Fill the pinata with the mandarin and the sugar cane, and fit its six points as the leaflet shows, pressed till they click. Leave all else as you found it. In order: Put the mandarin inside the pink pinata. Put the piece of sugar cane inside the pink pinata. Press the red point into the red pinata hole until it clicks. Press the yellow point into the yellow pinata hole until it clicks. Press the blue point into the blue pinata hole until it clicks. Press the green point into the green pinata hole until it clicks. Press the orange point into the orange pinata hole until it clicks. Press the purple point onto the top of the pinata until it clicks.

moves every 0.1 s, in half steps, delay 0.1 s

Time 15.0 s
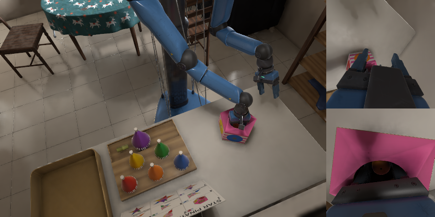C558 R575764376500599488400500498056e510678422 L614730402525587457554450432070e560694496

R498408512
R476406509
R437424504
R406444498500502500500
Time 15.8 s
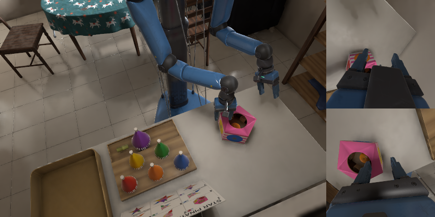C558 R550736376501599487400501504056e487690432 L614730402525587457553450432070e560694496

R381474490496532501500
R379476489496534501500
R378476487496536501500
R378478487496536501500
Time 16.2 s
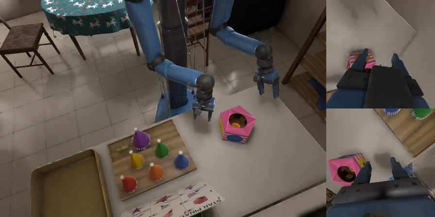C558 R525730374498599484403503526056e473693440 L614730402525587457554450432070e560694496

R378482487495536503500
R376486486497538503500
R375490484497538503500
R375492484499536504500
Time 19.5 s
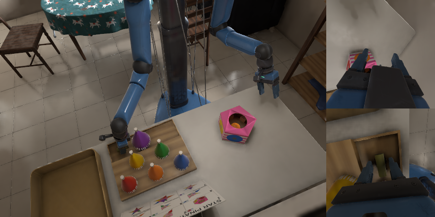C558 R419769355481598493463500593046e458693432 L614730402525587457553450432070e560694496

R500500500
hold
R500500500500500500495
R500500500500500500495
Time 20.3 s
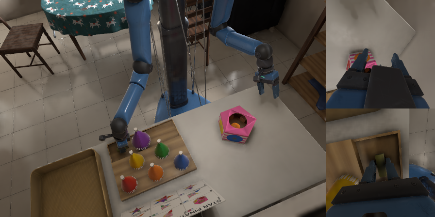C558 R419769355481598493463500593029e458693432 L614730402525587457553450432070e560694496

R500500500500500500495
R500500500500500500495
R500500500500500500495
hold
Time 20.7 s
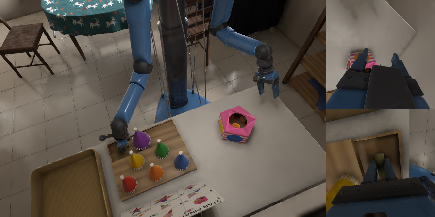C558 R419769355481598493463500593023e458693432 L614730402525587457553450432070e560694496

R500494500500500500495
R500470500
R503440499
R513414494500494500500
R525396487500486500500
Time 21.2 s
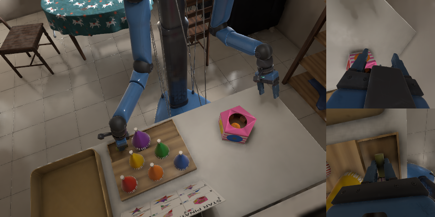C558 R419762355481598492463500593023e459693433 L614730402525587457553450432070e560694496

R548394482500478500500
R570400479500470500500
R591414480500464500500
R606428485500460500500
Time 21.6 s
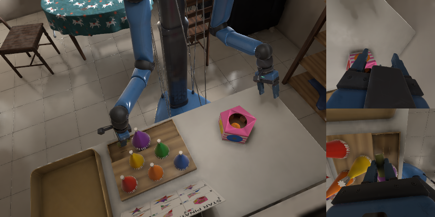C558 R429740352482598489449500586023e461693435 L614730402525586457553450432070e560694496

R616442494498458499500
R622452500499458497500
R625462504499456497500
R628468509498454499500
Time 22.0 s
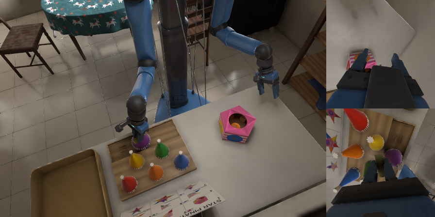C558 R454726350486597483425501567023e464693436 L614730402525587457553450432070e560694496

R630476516500454500500
R631482518501456498500
R630486522501456498500
R628488526503454499500
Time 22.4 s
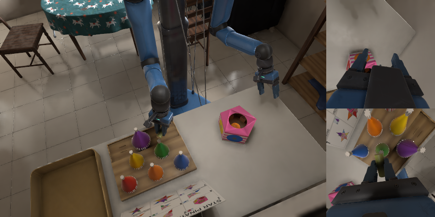C558 R482721353492597478407501538023e468694438 L614730402525587457553450432070e560694496

R630494528503454499500
R630498528503456497500
R630500533504458499500
R629504537504458499500
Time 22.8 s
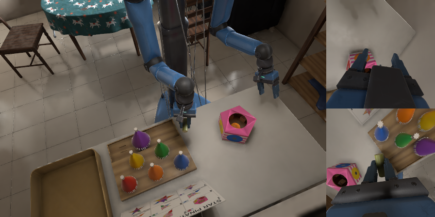C558 R509719359500598478400501505023e472693436 L614730402525587457553450432070e560694496

R627508536504460499500
R627512538504462499500
R626516540502466501500
R626520540502472501500
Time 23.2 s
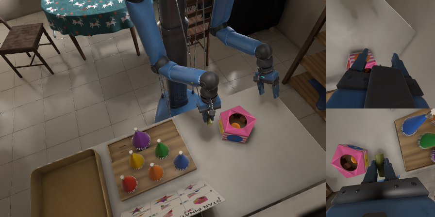C558 R537721368505598482403500476023e482691432 L614730402525587457553450432070e560694496

R621528540503484499500
R614534538
R597542532
R577546523500500500500
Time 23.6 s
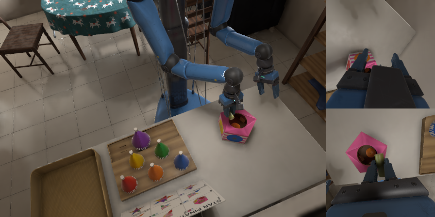C558 R563726376506599484407500463023e494687429 L614730402525587457553450432070e560694496

R549542512
R524534504
R508520501
R502506501
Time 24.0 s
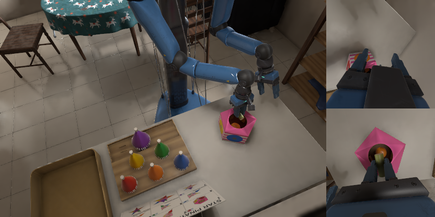C558 R574735379506599484407500463023e501684428 L614730402525587457554450432070e560694496

hold
R500500500
R500504500500500500507
R501524496
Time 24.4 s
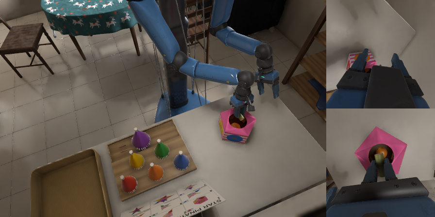C558 R574736379506599484407500463023e501684428 L614730402525587457553450432070e560694496

R500548494
R501560490
R503562491
R505556491
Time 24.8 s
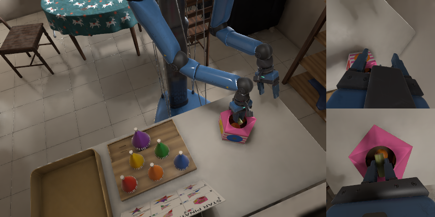C558 R575747378506599484407500463023e502684427 L614730402525587457553450432070e560694496

R503548492
R502538494
R501526496
R501514498
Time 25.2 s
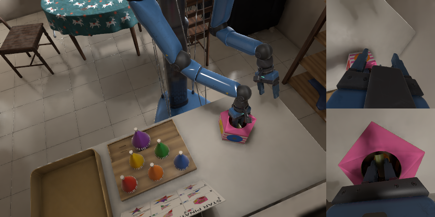C558 R575757376506599484407500463023e504682425 L614730402525587457553450432070e560694496

hold
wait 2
R499498502500500500521
hold
R500500500
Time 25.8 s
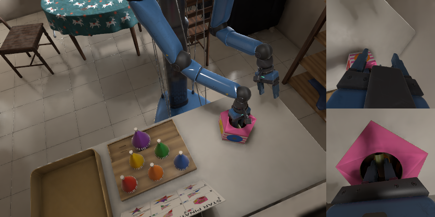C558 R575758376506598484407500463023e505681425 L614730402525587457553450432070e560694496

hold
hold
hold
R499494502
R498472506
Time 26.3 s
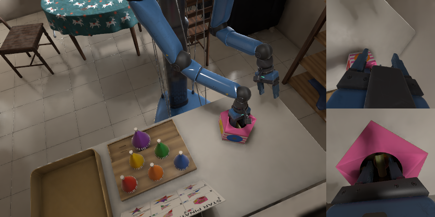C558 R576758376506599484407500463044e505681425 L614730402525587457553450432070e560694496

R496444507
R487420502
R474406496 L497500497
R451408477499504502500 L482502479503504505500
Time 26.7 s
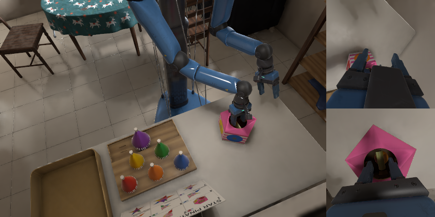C558 R573745377507598484407500463044e500684428 L614730402525587457554450432070e560694496

R427418461497510501500 L465502459506508513500
R411430449496516501500 L450496441509514518500
R403442443493522502500 L441492430511518523500
R397454441491528503500 L436488426513520525500
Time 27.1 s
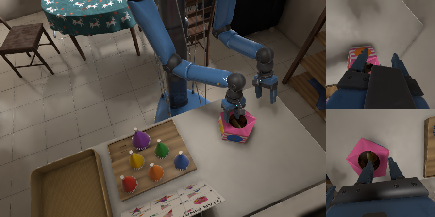C558 R560729370506598481405500470044e494687428 L608730394516590459553457427070e565694489

R393462441489530503500 L434486425514520528500
R389468442488530504500 L434490425515520530500
R389474440488530504500 L436498426515522530500
R389480440488532504500 L437516431514522528500
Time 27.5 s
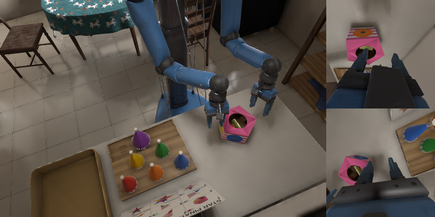C558 R537720357500596473400497491044e485689428 L594728378491594468548476416070e572693469

R387484441486534504500 L442532434515520526500
R385488441486534504500 L453544446511516523500
R383490440486534504500 L464548463509512518500
R384494443486532504500 L479542480506510513500
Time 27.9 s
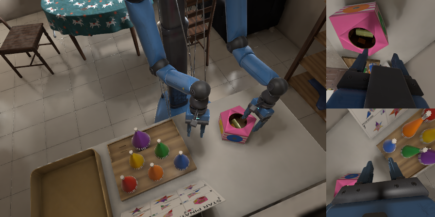C558 R510716342489593465402495519044e477691427 L580736362467593483537496407070e577685448

R384498444486532504500 L491532491503506509500
R384500444489532503500 L499518497
R384502444489532503500
R384506444488530504500
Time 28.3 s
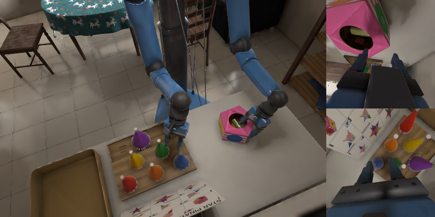C558 R488716331480590461408497539044e474691425 L578742360461591486533500406070e578684445

R384508444488528504500
R384510444488528504500
R384514444491526503500
R387516446493516502500
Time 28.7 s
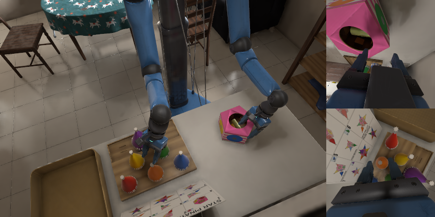C558 R463717319469586459419499558044e469689419 L578742360461591486534500406070e578684445

R392520450496508501500
R407520456
R422518463
R446518474
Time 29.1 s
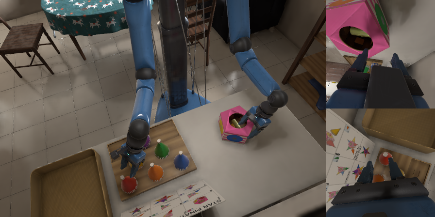C558 R440722308465585459424500565044e463686411 L578742360462591486534500406070e578684445

R465516484
R484508492
hold
hold
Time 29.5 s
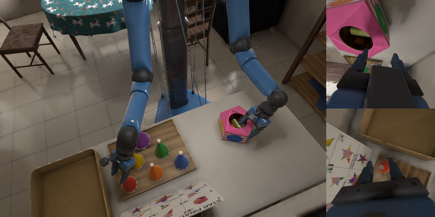C558 R432725304465584459424500565044e460684407 L578742360462591486534500406070e578684445

R498524499499500502522 L499520502
R496552499 L497540501503500499500
R496572499 L497544501
R496578499497500501500 L500540500
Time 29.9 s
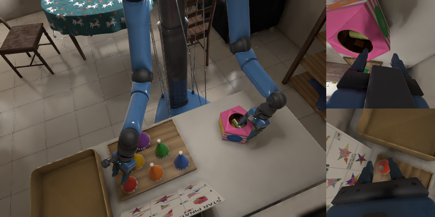C558 R432731304465584459424500565044e460684407 L578746361462591487534500406070e578683445

R498570499 L500534500
R499554502 L500524500
R499538502 L499512502
R501528503
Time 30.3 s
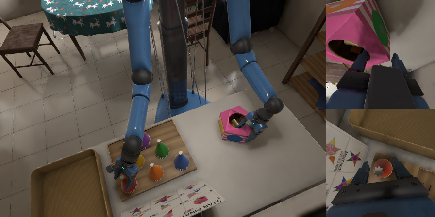C558 R431746303464584458424500565066e460684406 L578754360462592487534501406070e578683443

R502514501
R500504500
hold
hold
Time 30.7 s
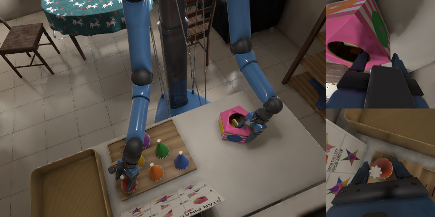C558 R431750304464583458424500565066e460683406 L578754361462592487534500406070e578683443

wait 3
R500498500
hold
hold
R500498500500500500497 L500500500500500500460
L500500500500500500460
L500500500500500500460
hold
R499500502500500500497
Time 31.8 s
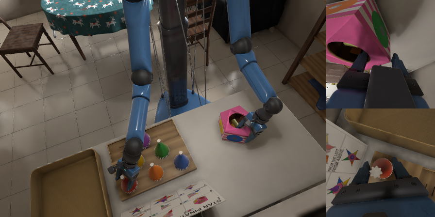C558 R431749303464583458424500565063e460683406 L578754361462592487534501406070e578683443

L502498501500500500460
R500500500500500500497 L500498500500500500490
L500498500500500500490
R500500500500500500497 L500498500500500500490
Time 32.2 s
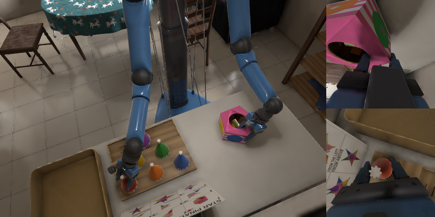C558 R431749304464583458424500565057e460683406 L578754361462592487534501406054e578683443

hold
R499498502500500500497
hold
R500500500500500500497
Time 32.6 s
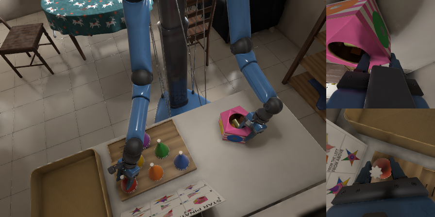C558 R431749303464583458424500565051e460683406 L578754360462592487534501406054e578683443

R500500500
R500500500500500500497
hold
R499498502500500500497
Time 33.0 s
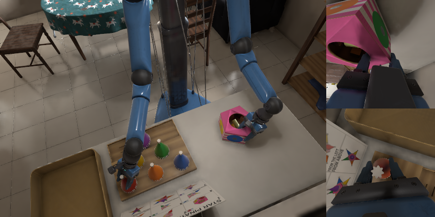C558 R431749303464583458424500565047e460683406 L578754360462592487534501406054e578683443

hold
R500494500500500500497 L502498501500496500500
R500472500 L515498507500484500500
R501444503 L529498514500472500500
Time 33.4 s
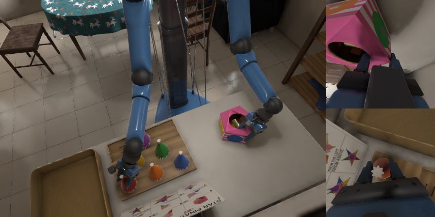C558 R431749303464584458424500565046e460683406 L578754360462592487534501406054e578683443

R506416508499500496500 L536498518500468500500
R514398515501500492500 L537498521500466500500
R530394529502502482500 L537498521500464500500
R545398542503502472500 L537498521500464500500
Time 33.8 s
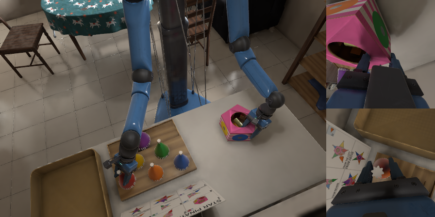C558 R433732305467585458424502565046e460685409 L585754364466592478555500417054e578686451

R560412556503504465500 L537498523500464500500
R575426565506504464500 L534498526500464500500
R589446576508504463500 L533498528500464500500
R596464580509506461500 L533498528500464500500
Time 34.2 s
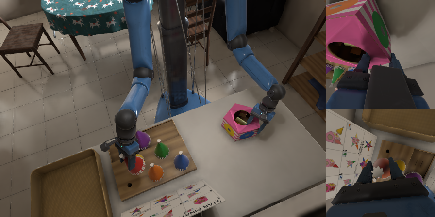C558 R445713317487591461428519567046e461687414 L593754369474592470576500435054e577690460

R601486582511508460500 L533498528500464500500
R605504583515508461500 L531498527500464500500
R604520581518508460500 L528498528500464500500
R603532578518508460500 L526498530500466500500
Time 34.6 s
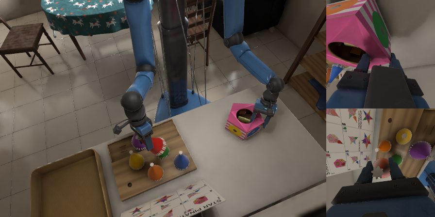C558 R467708334512594468439532572045e463691424 L600754375483592463591500459054e575692468

R601542576520508460500 L525498532500466500500
R600548573521510461500 L525500533499464502500
R599554569523510463500 L523498533500464500500
R596560566523510463500 L521498532500464500500
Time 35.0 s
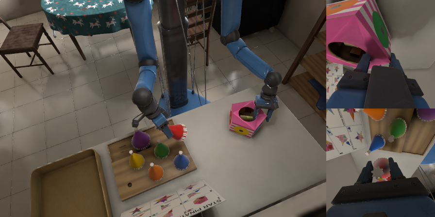C558 R489717351537591479454537581046e465694437 L606754382494591460599500485054e572694475

R593564562525510464500 L520498528500468500500
R591568562527510465500 L515498524500476500500
R592572558528510467500 L506498513500486500500
R591574556529510470500
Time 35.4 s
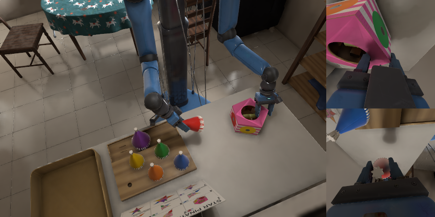C558 R509730365558581492469531590046e465694448 L610754388504591460600500509054e569694481

R588576552528510472500
R587576548528510473500
R587576544527510475500
R584574540527508477500
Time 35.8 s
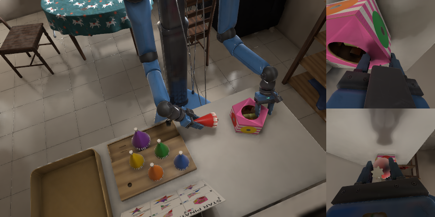C558 R529747376574568503481517597045e464694450 L611754388504591460599500511054e568694481

R572564530523506482500
R560552522519506487500
R546536515511504493500
R531522508
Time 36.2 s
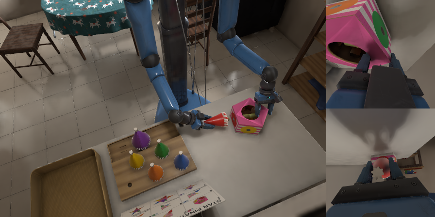C558 R545760383582556510487502599045e467694444 L611754388504591460599500511054e569694481

R513512504
R504504501
hold
hold
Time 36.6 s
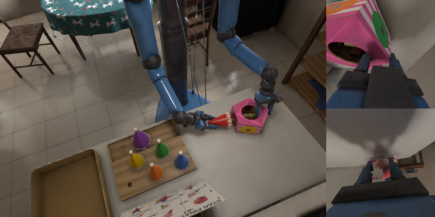C558 R549763384583555510487500599046e468694441 L611754388504591460599500511054e569694481

hold
R502504501501500498500
R503508499
R505508497501500498500
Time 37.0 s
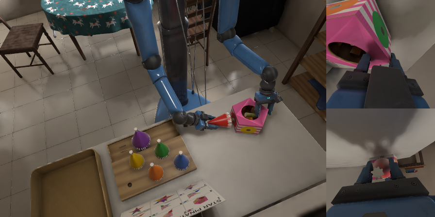C558 R549764384583555510487500599046e469694441 L611754388504591460599500511054e569694481

R508504501
R510500501
R510498501
R510498501
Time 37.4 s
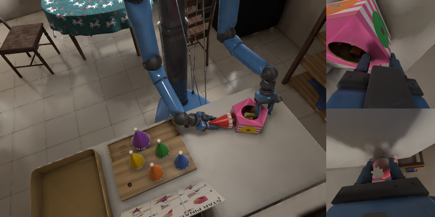C558 R551765384583554511487500599046e470694439 L611754388504591460599500511054e569694481

R510500501
R512500502
R512500502
R510498501
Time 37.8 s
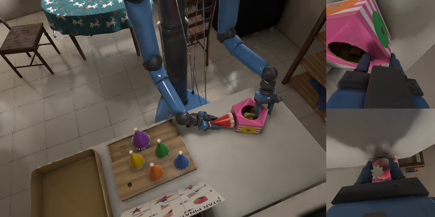C558 R554765384583554511487500599046e470694439 L611754388504591460599500511054e569694481

R510498501
R510498501
R510500501
R512500502
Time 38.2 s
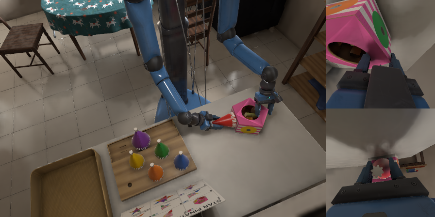C558 R556765385583554511487500599046e471693438 L611754388505591460599500511054e569694481

R516498503 L497500501
R518498502
R518498502
R500498500500500500500 L500500500500500500500
